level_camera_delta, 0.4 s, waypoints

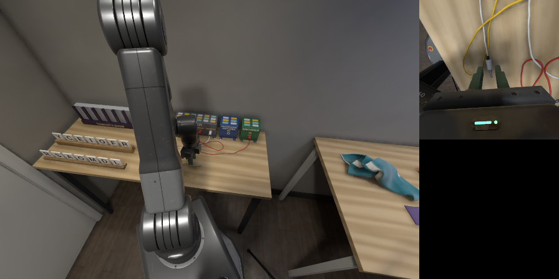R -83 671 464, 0 100 -1, 29 1 96, 25. Camera 721, 0 75 66, 100 0 0

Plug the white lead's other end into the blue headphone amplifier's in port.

R499533500499491500500
